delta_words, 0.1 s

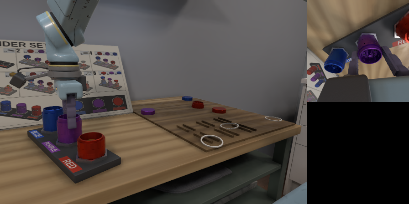R -199 137 452, -1 100 0, 51 1 -86, 51. Base. Camera 206, 1 21 98, 100 -2 0

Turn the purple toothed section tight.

R right 4 down 1 away 2 cw 11 tipright 1 close 9 B500500500
